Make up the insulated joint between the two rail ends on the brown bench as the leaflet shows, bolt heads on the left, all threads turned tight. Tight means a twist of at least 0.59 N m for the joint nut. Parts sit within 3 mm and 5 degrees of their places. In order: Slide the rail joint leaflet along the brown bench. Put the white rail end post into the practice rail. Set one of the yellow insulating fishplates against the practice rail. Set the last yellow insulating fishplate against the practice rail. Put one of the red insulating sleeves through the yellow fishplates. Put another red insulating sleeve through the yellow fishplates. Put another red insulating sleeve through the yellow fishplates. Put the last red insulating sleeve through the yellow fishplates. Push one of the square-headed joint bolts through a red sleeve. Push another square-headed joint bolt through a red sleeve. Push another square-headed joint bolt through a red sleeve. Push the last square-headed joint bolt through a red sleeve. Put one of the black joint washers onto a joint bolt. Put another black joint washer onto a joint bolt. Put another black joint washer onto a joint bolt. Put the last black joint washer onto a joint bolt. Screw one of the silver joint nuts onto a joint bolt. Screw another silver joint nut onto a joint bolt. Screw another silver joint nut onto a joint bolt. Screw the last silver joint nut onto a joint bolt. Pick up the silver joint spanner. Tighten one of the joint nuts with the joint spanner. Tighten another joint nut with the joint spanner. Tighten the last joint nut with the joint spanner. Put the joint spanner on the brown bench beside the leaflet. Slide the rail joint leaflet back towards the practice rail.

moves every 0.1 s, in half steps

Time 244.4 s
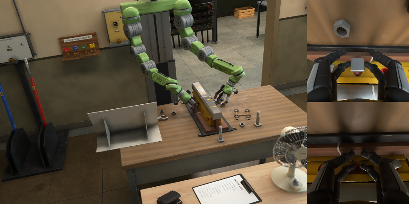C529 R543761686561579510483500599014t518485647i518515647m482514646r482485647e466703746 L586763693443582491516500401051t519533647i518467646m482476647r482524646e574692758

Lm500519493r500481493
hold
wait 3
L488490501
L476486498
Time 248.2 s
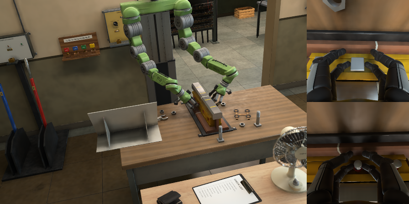C529 R543761686561579510483500599020t518482647i518518647m482518646r482482647e466703746 L574761691443582490517499401058t519537647i518463646m482474646r482526646e567694761

L506498503r500504500
L523496506
L529496509m500496501r500504501
L518496506m500494501r500506501
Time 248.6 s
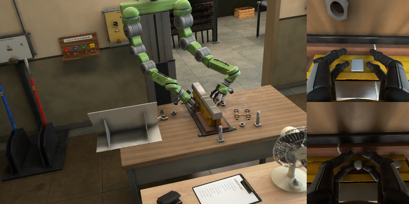C529 R543761686561579510483500599020t518482647i518518647m482518646r482482647e466703746 L578761692443582490516500401055t519536647i518465646m482469647r482530646e569694760

Lm500495500
hold
L498498502
R482494498 Lt500499500m500501500r500499500
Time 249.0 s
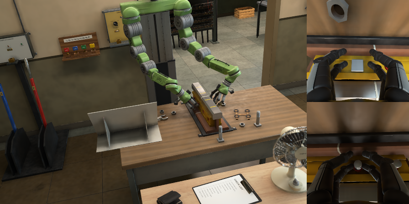C529 R543761686561579510483500599020t518482647i518518647m482518646r482482647e466703746 L578761692443582490516500401055t519536647i518465646m482465646r482534647e569693760

R454490493 L500498502t500491498i500512498m500512498r500488498
R425478486502504502500 L502496504t500498500i500502500m500502500r500498500
R406464478504510504500 Lt500494499i500508499m500507499r500492499
R396450471505518509500 L500496502t500501501i500498501m500497501r500503501
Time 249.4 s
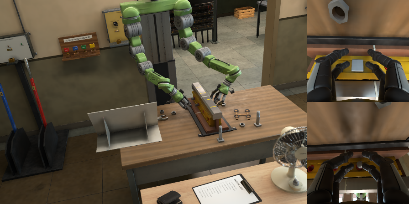C529 R528756683559580508488498599020t518482647i518518647m482518646r482482647e460704748 L579761692443582490516500401042t519529646i518471646m482472646r482527646e570693760

R397444469509522511500 L500498502
R397442467511528513500 L502498502
R399442468511532515500 L502498502
R399442470510536517500 L502496502
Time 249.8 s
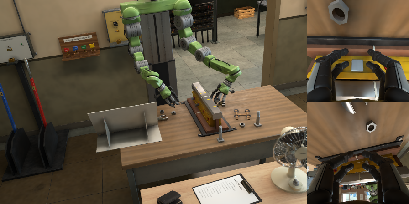C529 R510746677554584503506493600020t518482647i518518647m482518646r482482647e454701749 L579760692443582490516500401046t519531647i518469647m482469646r482531647e570693760

R399442470512538517500
R397442469510542517500 L502498504
R397442469510544517500 L502498502
R399442468508546517500 L502496502
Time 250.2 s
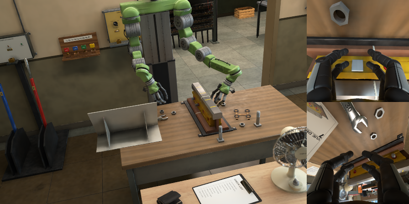C529 R486733669543590494539488591020t518482647i518518647m482518646r482482647e449696748 L580760692443582490516500401046t519531647i518469647m482469647r482531647e571693759

R399442468508546517500 L502496502
R399442470507548515500
R399442470505548515500 L502498502
R399442470503548512500
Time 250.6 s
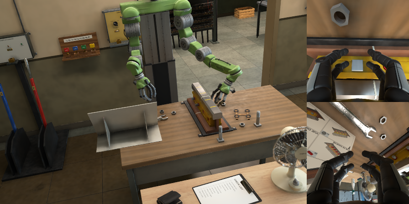C529 R468724663532594486565489575020t518482647i518518647m482518646r482482647e445689745 L581760692443582490516500401046t519531647i518469647m482469647r482531647e571693759

R399442470501548512500 L502496502
R399442470499548510500 L502496502
R399442470499546510500
R399444470497542508500 L500498502
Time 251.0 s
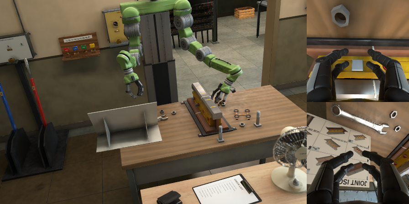C529 R444711655518596477588495546020t518482647i518518647m482518646r482482647e440682741 L581760692443582490516500401046t519531647i518469647m482469647r482531647e571692759

R401444470495540508500 L500498502
R399442470495536506500 L502498502
R401442470495532506500e465466464
R410448473496526504500e467470467 L502498502
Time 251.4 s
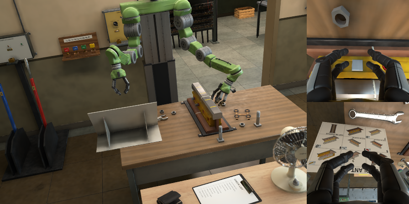C529 R424699648508596472597499524020t518482647i518518647m482518646r482482647e434675735 L582760692443582490516500401046t519531647i518469647m482469647r482531647e571692759

R428460479496520504500e473476471
R453472487498512502500e482484480 L502496502
Re493494489
R496494502
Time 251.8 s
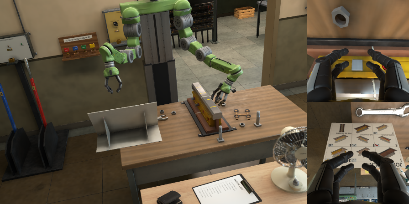C529 R416695646505595470599500517020t518482647i518518647m482518646r482482647e430671731 L582759692443582490516500401046t519531647i518469647m482469647r482531647e572692759

hold
hold
hold
hold
R502502502
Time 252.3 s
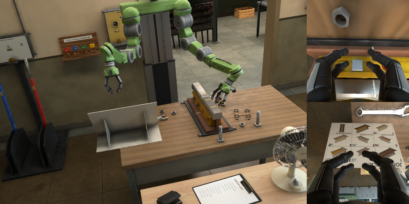C529 R416695646505595470599500517020t518482647i518518647m482518646r482482647e430671731 L582759692443582490516500401046t519531647i518469647m482469647r482531647e572692759

hold
hold
hold
B503502500
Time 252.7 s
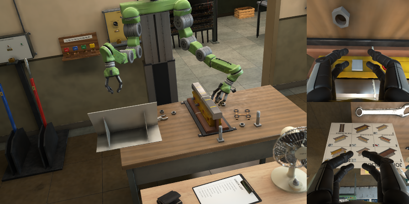C529 R416695646505595470599500517020t518482647i518518647m482518646r482482647e430671731 L582759692443582490516500401046t519531647i518469647m482469647r482531647e572692759

B511508500
B523515500
B535523499
R513502493500500502500 B543528499
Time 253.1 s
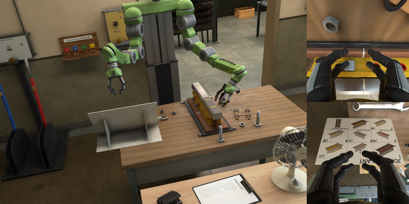C529 R423695638506595470599499517020t518482647i518518647m482518646r482482647e436671723 L589758684444582490516499401046t519531647i518469647m482469647r482531647e578692752

B545530499
B543528500
B537525500
B527518500
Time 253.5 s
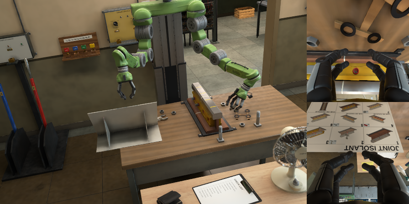C529 R439695621504595470599501517020t518482647i518518647m482518646r482482647e451671709 L605760668443582491516500401046t519531647i518469647m482469647r482531647e592692737

R489494513 B514510500
hold
hold
hold
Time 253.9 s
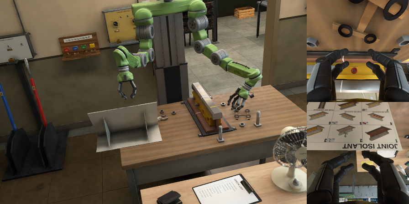C529 R440695621505595469599500516020t518482647i518518647m482518646r482482647e454671706 L606759667443582490516499401046t519531647i518469647m482469647r482531647e595692734

hold
L502504496
hold
hold
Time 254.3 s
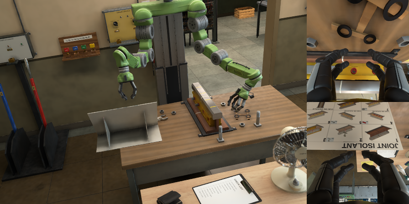C529 R440695620505595470599500517020t518482647i518518647m482518646r482482647e454671706 L606760667443582491516500401046t519531647i518469647m482469647r482531647e596692734

hold
hold
hold
L507472495500484496500
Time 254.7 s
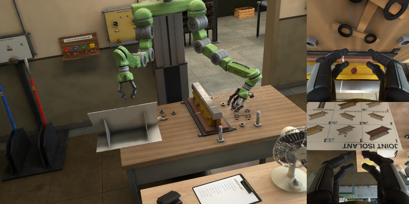C529 R440695621505595469599500517020t518482647i518518647m482518646r482482647e454671706 L605759667443582490517500401046t519531647i518469647m482469647r482531647e595692734

L516448483499464492500
L525438472497444490500
L531444467495434489500
L538460462493428491500
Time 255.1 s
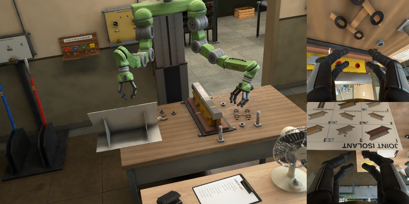C529 R440695620505595470599500517020t518482647i518518647m482518646r482482647e454671706 L612748660458585468554495416046t519531647i518469647m482469647r482531647e591693741

L540478458490426495500
L541492456486426499500
L541498454482428502500
L539502454479428506500
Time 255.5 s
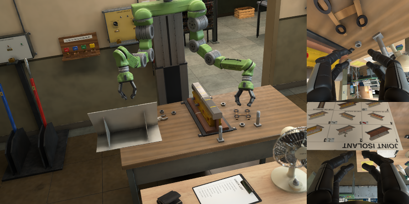C529 R440695620505595470599500517020t518482647i518518647m482518646r482482647e454671706 L621746650481581444588489454046t519531647i518469647m482469647r482531647e586697746

L541502454475430508500
L541502454471430509500
L543508452469432511500
L543530452467438513500
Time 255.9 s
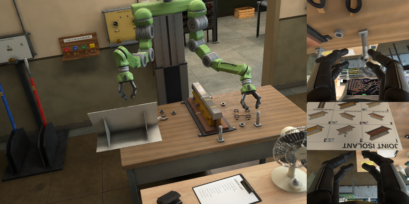C529 R440695620505595470599500517020t518482647i518518647m482518646r482482647e454671706 L630747639507568427600493502046t519531647i518469647m482469647r482531647e582701749

L539552456467444513500
L525564470475462510500
L511558487486482503500
L502538500
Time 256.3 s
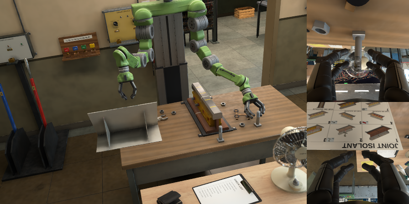C529 R440695620505595470599500517020t518482647i518518647m482518646r482482647e454671706 L635758633520558421597500524046t519531647i518469647m482469647r482531647e582706747

L500516504
hold
hold
hold
hold
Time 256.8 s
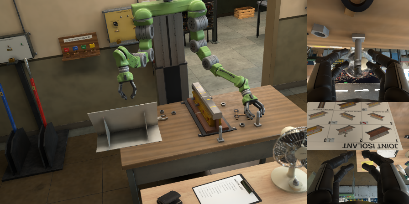C529 R440695620505595470599500517020t518482647i518518647m482518646r482482647e454671706 L635759634520557420597500525046t519531647i518469647m482469647r482531647e582706747

hold
hold
L502500500
hold
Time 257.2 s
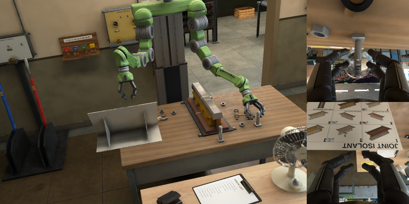C529 R440695620505595470599500517020t518482647i518518647m482518646r482482647e454671706 L635759633520557421597500524046t519531647i518469647m482469647r482531647e582706747

hold
hold
L500516502500500502500
L500532502500498502500
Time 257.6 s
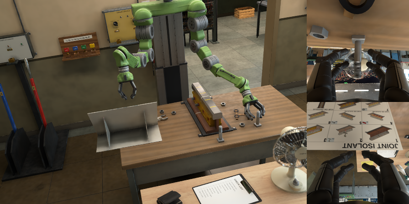C529 R440695620505595470599500517020t518482647i518518647m482518646r482482647e454671706 L635762633520557421597501525046t519531647i518469647m482469647r482531647e582706747

L502538502
L502532500
L500528502
L500522502
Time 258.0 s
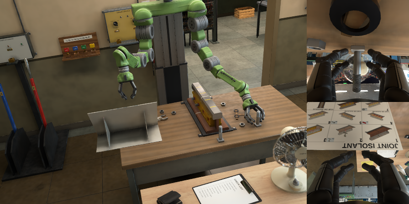C529 R440695620505595470599500517020t518482647i518518647m482518646r482482647e454671706 L636768633520557421597501525046t519531647i518469647m482469647r482531647e583707745

L500512502
hold
hold
Lt500497500i500503500m500503500r500497500
Lt500491500i500508500m500508500r500491500
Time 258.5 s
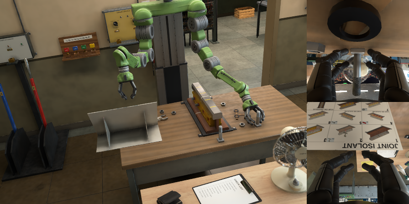C529 R440695620505595470599500517020t518482647i518518647m482518646r482482647e454671706 L636769633520557421597501525043t519529647i518470647m482470647r482529647e584708744

Lt500488500i500512500m500512500r500488500
Lt500487500i500512500m500512500r500488500
Lt500498499i500502499m500502499r500499499
Lt500486494i500522492m500516493r500483493
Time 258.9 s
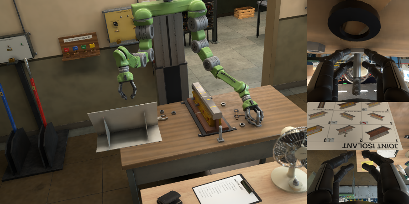C529 R440695620505595470599500517020t518482647i518518647m482518646r482482647e454671706 L636769633520557421597501525032t519523647i518474647m482481646r482519646e584708745

Lt500473486i500540479m500532482r500467481
Lt500464480i500550468m500541473r500459472
Lm500539475r500463475
Lm500538476r500464477
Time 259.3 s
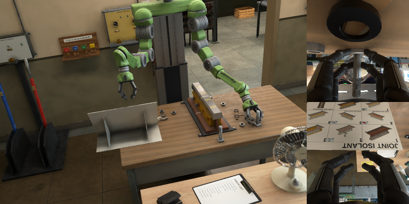C529 R440695620505595470599500517020t518482647i518518647m482518646r482482647e454671706 L636769633520558421597500525029t519521646i518476646m482485644r482512643e584708744

Lr500465477
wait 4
L500496504
hold
hold
hold
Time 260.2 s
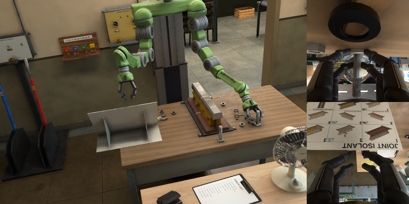C529 R440695620505595470599500517020t518482647i518518647m482518646r482482647e454671706 L636769633520558421597501525029t519521646i518476646m482485644r482513643e584708745

L500468504500500500500
L497438510505502494500
L495418532518506478500
L490424559534512461500
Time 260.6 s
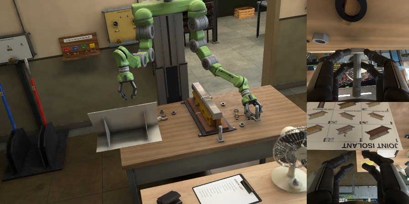C529 R440695620505595470599500517020t518482647i518518647m482518646r482482647e454671706 L635759638524562426597489522029t519521646i518476646m482485644r482513643e581706748

L490444577545516452500
L492468582551520451500
L492486580557522451500
L492492576561524454500
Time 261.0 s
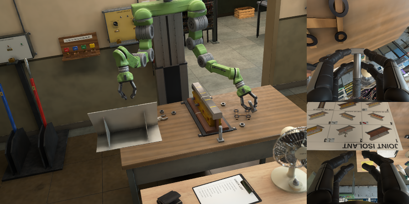C529 R440695620505595470599500517020t518482647i518518647m482518646r482482647e454671706 L633754652536574444590457502029t519521646i518476646m482485644r482512643e574704756

L493494572562526460500
L493494570564526464500
L493494570567528469500
L491494571569530473500
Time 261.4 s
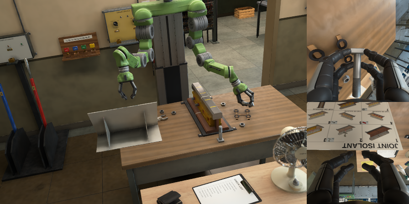C529 R440695620505595470599500517020t518482647i518518647m482518646r482482647e454671706 L632754669550583475571444457029t519521646i518476646m482485644r482512643e572702757

L493494574570530479500
L492496576570530483500
L492500578571530489500t499466480i500549467m500537477r500465478
L492508582573528493500
